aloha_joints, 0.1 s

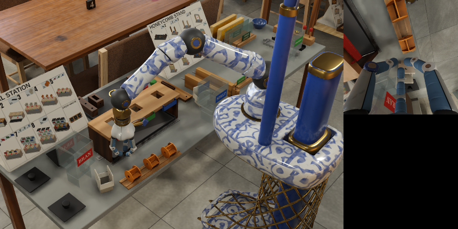R joints -46 56 26 73 -26 57 -52, 338 502 146, 1 0 -100, -62 78 -1, 16, tips 0 -16 146, 14 8 146, -14 8 147. Torso joints 586. Base. Camera -658 1333 1342, 53 -58 -62, -73 -68 1
[-0.805, 0.972, 0.456, 1.281, -0.459, 0.989, -0.902, 0.11, 0.000, -0.016, 0.146, 0.014, 0.008, 0.146, -0.014, 0.008, 0.147, 0.586, 0.000, 0.000, 0.000]

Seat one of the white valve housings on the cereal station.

[-0.803, 0.971, 0.457, 1.284, -0.458, 0.987, -0.903, 0.11, 0.000, -0.016, 0.146, 0.014, 0.008, 0.146, -0.014, 0.008, 0.147, 0.586, 0.005, 0.034, 0.003]
